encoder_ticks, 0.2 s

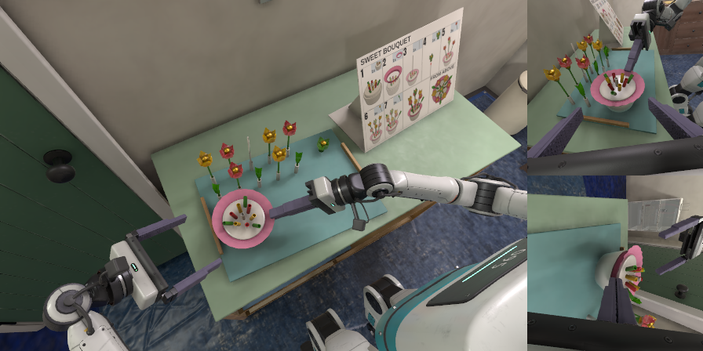R joints 32 14 -57 104 -137 49 -97, 436 166 92, 30 81 -51, 19 47 86, 1. L joints 14 50 12 81 -77 100 -77, 445 366 140, 21 -81 -56, -97 -25 0, 128. Torso joints 353. Camera 224 293 765, 43 -20 -88, -46 -89 -2
2412,2202,1396,3232,484,2610,945,1,2202,2622,2185,2967,1173,3183,1171,128,353

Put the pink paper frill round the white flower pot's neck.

2415,2200,1396,3231,486,2617,948,16,2202,2622,2185,2967,1173,3183,1172,128,353
